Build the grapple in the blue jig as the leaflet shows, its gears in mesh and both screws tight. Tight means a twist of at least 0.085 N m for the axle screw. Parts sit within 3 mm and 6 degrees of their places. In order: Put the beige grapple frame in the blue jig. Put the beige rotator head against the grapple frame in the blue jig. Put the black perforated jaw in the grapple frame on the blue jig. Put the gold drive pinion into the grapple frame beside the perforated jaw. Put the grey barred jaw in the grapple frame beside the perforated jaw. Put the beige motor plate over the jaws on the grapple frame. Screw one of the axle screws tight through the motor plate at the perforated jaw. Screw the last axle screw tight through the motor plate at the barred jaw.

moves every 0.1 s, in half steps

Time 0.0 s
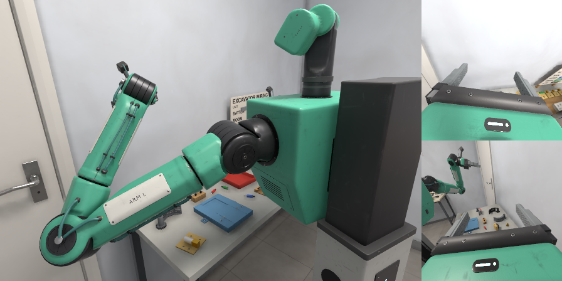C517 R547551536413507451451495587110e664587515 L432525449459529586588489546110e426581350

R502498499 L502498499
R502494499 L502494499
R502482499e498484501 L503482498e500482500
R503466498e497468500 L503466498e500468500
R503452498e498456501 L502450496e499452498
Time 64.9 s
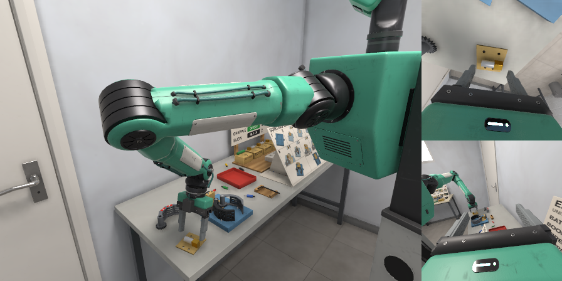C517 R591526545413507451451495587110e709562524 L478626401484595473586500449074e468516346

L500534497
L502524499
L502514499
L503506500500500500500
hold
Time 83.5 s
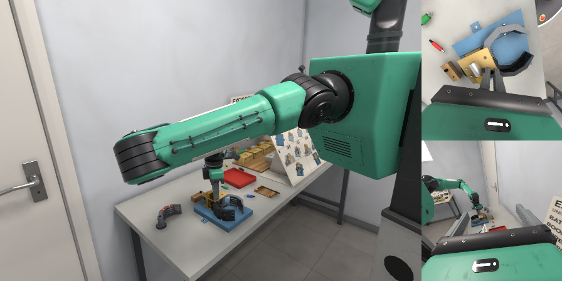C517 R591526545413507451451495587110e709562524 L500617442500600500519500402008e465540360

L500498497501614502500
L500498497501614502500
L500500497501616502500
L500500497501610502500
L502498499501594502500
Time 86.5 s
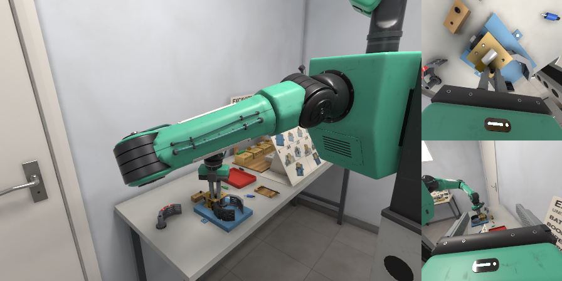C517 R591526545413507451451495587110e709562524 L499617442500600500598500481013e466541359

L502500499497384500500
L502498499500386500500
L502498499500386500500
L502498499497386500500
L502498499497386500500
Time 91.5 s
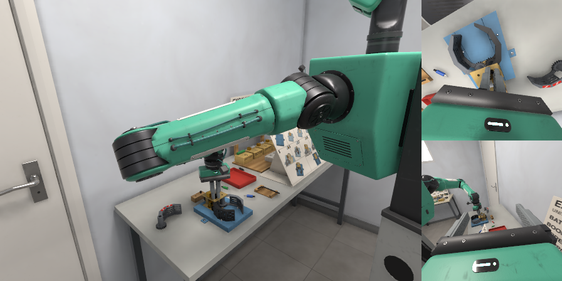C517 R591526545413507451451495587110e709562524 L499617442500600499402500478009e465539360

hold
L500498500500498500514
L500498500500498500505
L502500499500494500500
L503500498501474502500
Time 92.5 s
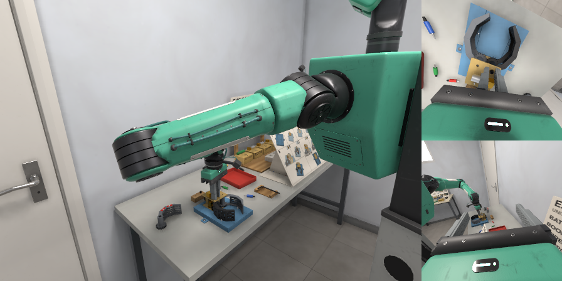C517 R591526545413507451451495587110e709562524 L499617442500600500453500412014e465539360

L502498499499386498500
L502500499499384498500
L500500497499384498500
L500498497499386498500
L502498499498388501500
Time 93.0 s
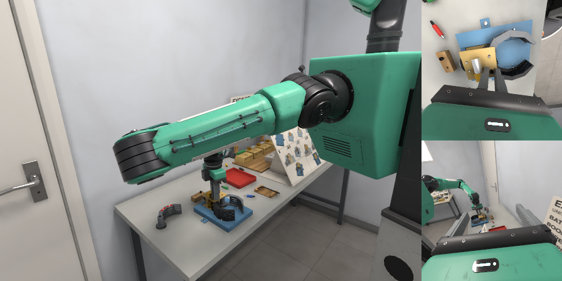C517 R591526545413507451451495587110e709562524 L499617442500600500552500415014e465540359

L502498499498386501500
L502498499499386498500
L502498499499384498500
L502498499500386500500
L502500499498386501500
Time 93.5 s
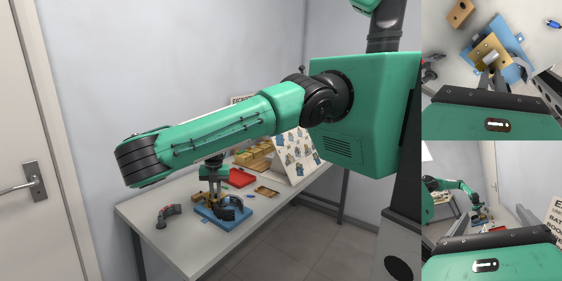C517 R591526545413507451451495587110e709562524 L499617442500600500600500502014e466542359

L502498499499386498500e501504502
L502498499499386498500
L500498497498384501500
L502500499497386500500
L502498499499384498500
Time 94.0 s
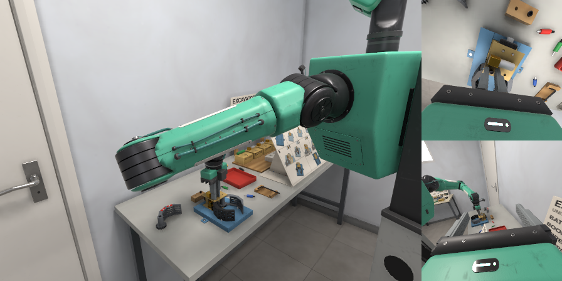C517 R591526545413507451451495587110e709562524 L499617443500600500558500581014e466543358

L500498497499386498500
L500498497500384500500
L502498499497384500500
L502498499497386500500
L502498499499390498500e503510500
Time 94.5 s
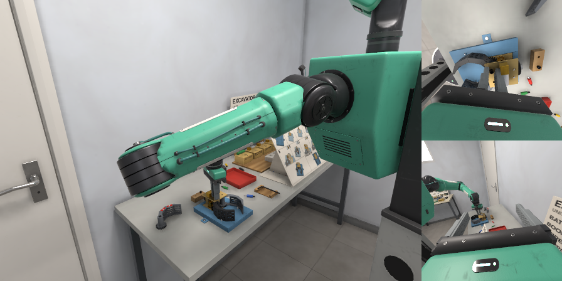C517 R591526545413507451451495587110e709562524 L499617443500600500451500587014e467546357

L502498499500406500500
L502498499500428500500
L502500499500454500500
L500500497500474500500
L500498497500488500500
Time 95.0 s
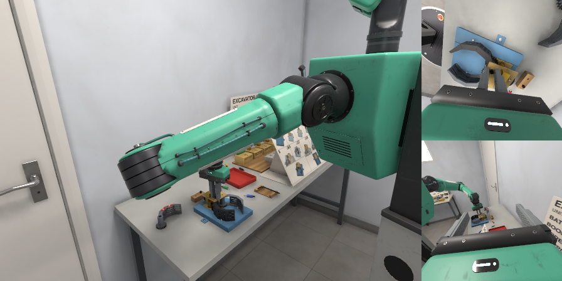C517 R591526545413507451451495587110e709562524 L499617442500600500416500554014e468547357

hold
L502498499
L502498499498500501486
hold
L502498499500500500500
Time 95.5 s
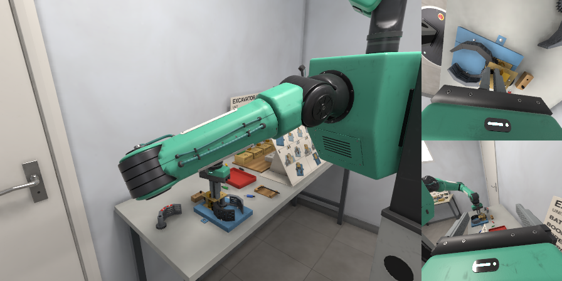C517 R591526545413507451451495587110e709562524 L499617442500600500415500553009e468547357

hold
L502498499500504500500
L502498499500526500500
L502500499502552499500
L502500499503582500500
L502500499501602502500
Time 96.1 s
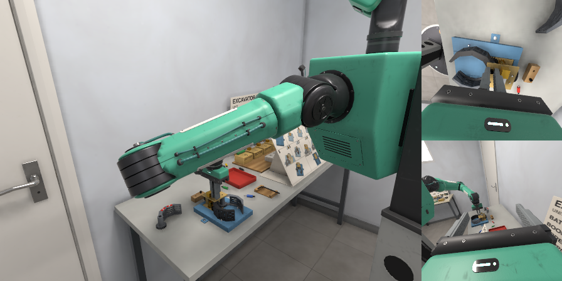C517 R591526545413507451451495587110e709562524 L499617442500600500438500579009e468546357

L502500499501612502500
L502500499501616502500
L502500499503616500500
L502500499503616500500
L502500499503614500500
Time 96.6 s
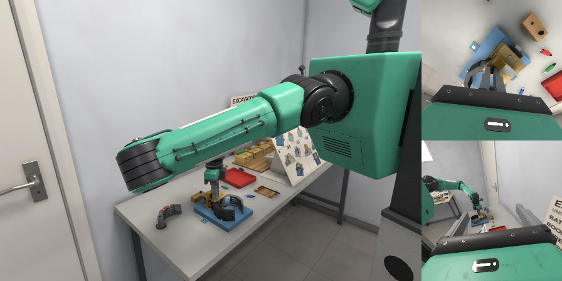C517 R591526545413507451451495587110e709562524 L499617443500600500535500594009e467544358

L502500499501614502500
L502500499501616502500
L500500497503614500500
L500500497503616500500
L500498497503614500500
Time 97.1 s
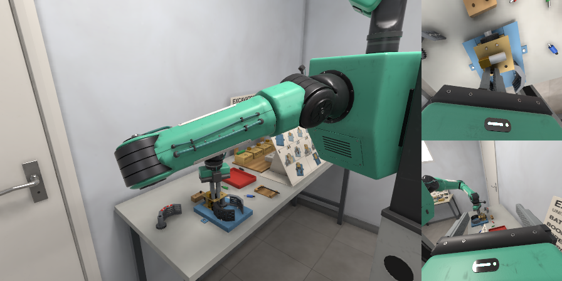C517 R591526545413507451451495587110e709562524 L499617442500600500596500527009e466542359

L502498499501614502500
L502500499501614502500
L502500499501616502500
L502500499503614500500
L502498499503614500500
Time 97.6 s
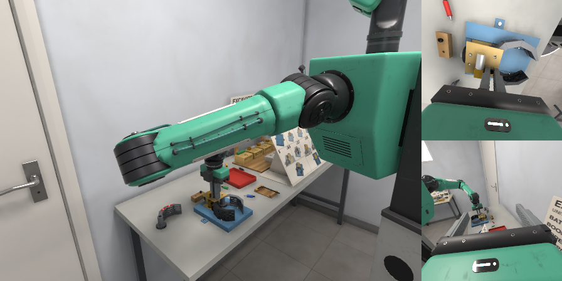C517 R591526545413507451451495587110e709562524 L500617442500600500565500424009e465541359

L502498499501616502500
L500498500501614502500
L500498500501614502500
L500500500503614500500
L500500500503616500500
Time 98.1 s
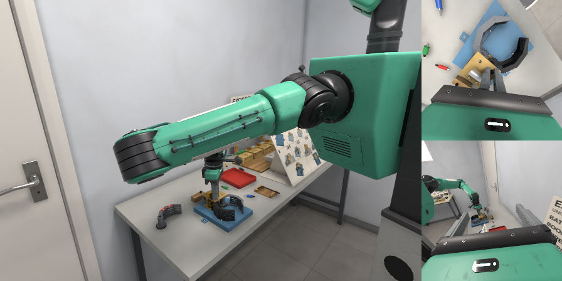C517 R591526545413507451451495587110e709562524 L500617442500600500467500406009e465540360

L500498500501614502500
L500498500501612502500
L502498499503594500500
L500500497503572500500
L500498497501548502500
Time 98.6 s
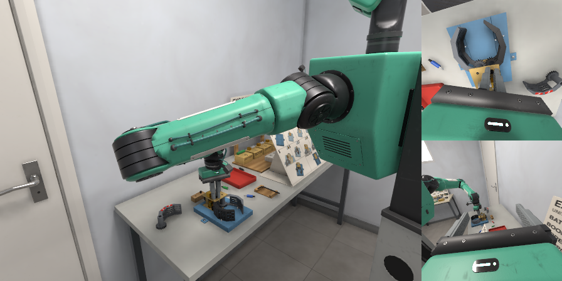C517 R591526545413507451451495587110e709562524 L500617442500600500408500461009e465539360

L500498497501526502500
L502498499500512500500
hold
hold
L500498500500500500515
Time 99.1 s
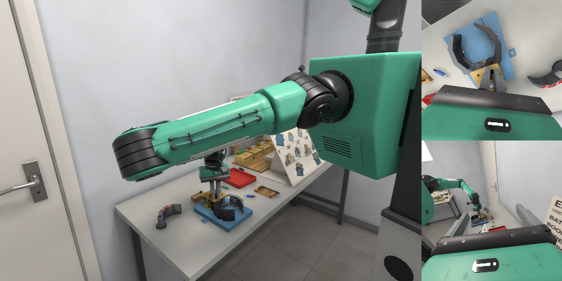C517 R591526545413507451451495587110e709562524 L499617442500600500403500478009e465539360

L500498500500500500505
L502500499500494500500
L502500499500474500500
L502498499500448500500
L502498499500418500500
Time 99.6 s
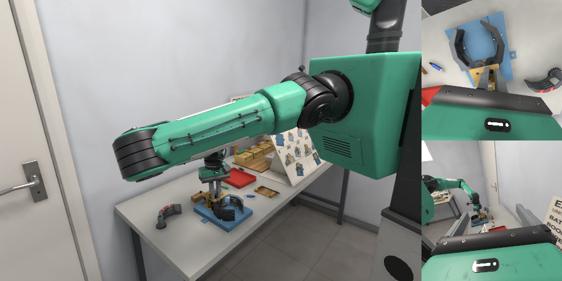C517 R591526545413507451451495587110e709562524 L499617443500600500408500460014e465539360

L502498499500398500500
L500498497499388498500e501500504
L500498497499386498500
L502498499499384498500
L503500498499384498500
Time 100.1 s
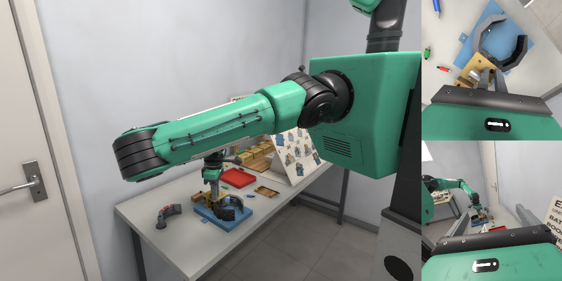C517 R591526545413507451451495587110e709562524 L499617442500600500473500404014e465539360

L502498499497386500500
L502498499497386500500
L502498499500384500500
L500500497500386500500
L502498499500384500500
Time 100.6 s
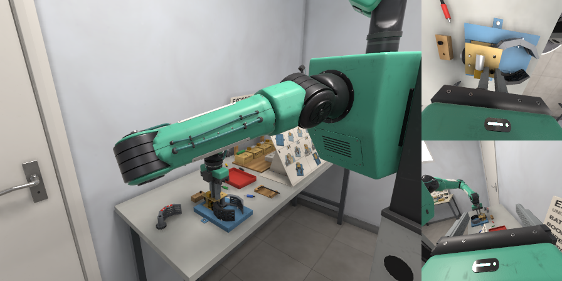C517 R591526545413507451451495587110e709562524 L499617442500600500576500435014e465541359

L502498499497386500500
L502498499497386500500
L502500499499386498500
L502498499500386500500
L500498497500384500500e501502502
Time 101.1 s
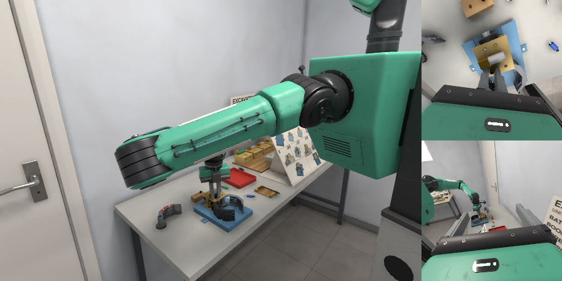C517 R591526545413507451451495587110e709562524 L499617443500600500595500532014e466543358

L502498499499386498500
L502498499499386498500
L502498499497384500500
L500498497497386500500
L502498499497384500500
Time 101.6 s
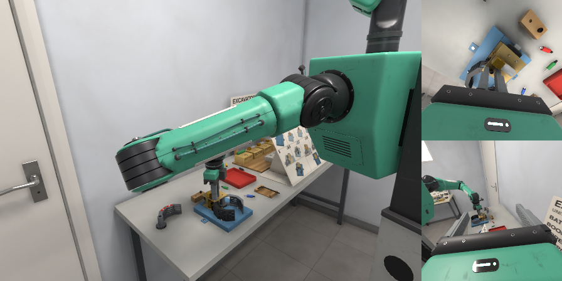C517 R591526545413507451451495587110e709562524 L499617443500600500530500595014e467544358

L502500499499386498500
L502500499500386500500
L500498497498390501500
L502498499497406500500
L500498500499428498500
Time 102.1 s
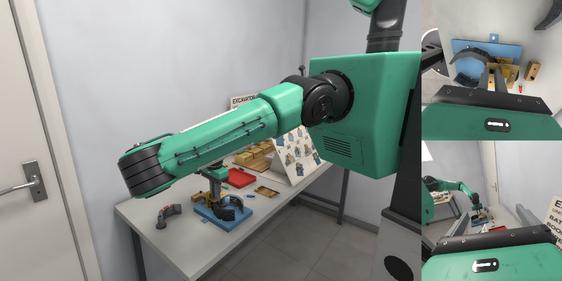C517 R591526545413507451451495587110e709562524 L500617442500600500430500571014e468547357

L500498497500454500500
L500498497500474500500
L502500499500490500500
hold
L502498499
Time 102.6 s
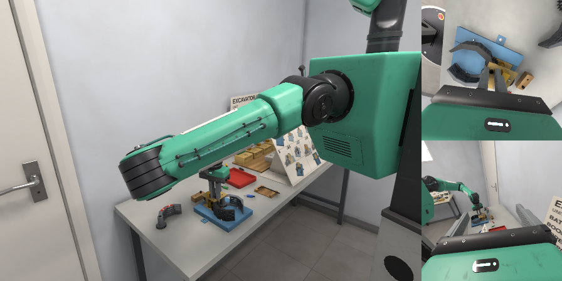C517 R591526545413507451451495587110e709562524 L499617443500600500415500553014e468548357

L502498499500500500486
hold
hold
hold
L500498497500504500500
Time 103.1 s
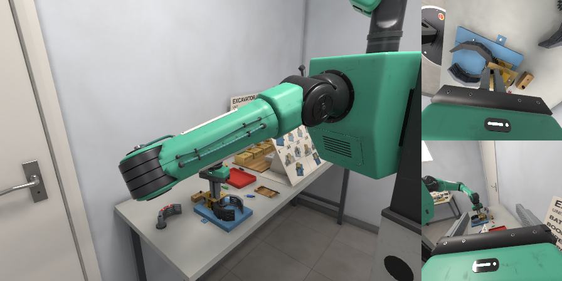C517 R591526545413507451451495587110e709562524 L500617442500600500415500553009e468548357

L500498497501526502500
L502498499501552502500
L502498499501580502500
L502498499501602502500
L500498497501612502500
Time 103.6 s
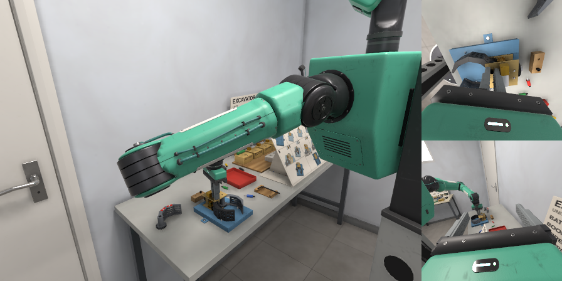C517 R591526545413507451451495587110e709562524 L500617442500600500464500593009e468546357

L500498497501614502500
L502498499503614500500
L502498499503616500500
L502498499503614500500
L502498499501616502500
